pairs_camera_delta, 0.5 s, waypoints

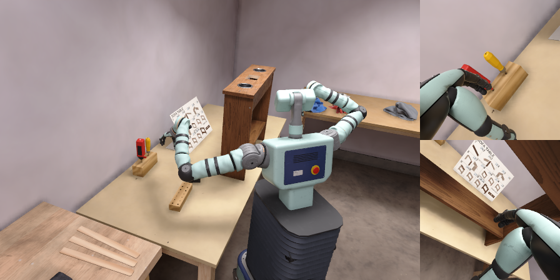R 516 -167 1822, -1 87 49, -77 -32 55, 81, tips 13 -21 98, 18 99 98, 3 100 99. L -237 33 1708, -6 86 51, 87 30 -39, 72, tips 13 3 104, 18 -82 105, 3 -82 105. Base. Camera 1787, 4 -88 -47

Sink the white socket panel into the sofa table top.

R: position x=+0 y=+0 z=+0 thumb thumb_x=+0 thumb_y=-1 thumb_z=+0 index index_x=+0 index_y=+0 index_z=+0 middle middle_x=+0 middle_y=+0 middle_z=+0 | L: position x=+151 y=+94 z=+48 rotation rx=-2.3 ry=-2.5 rz=-2.8 grip=-1 thumb thumb_x=+0 thumb_y=+0 thumb_z=+0 index index_x=+0 index_y=+0 index_z=+0 middle middle_x=+0 middle_y=+1 middle_z=+0 | base forward=+0 left=+0 turn_left=+0.0
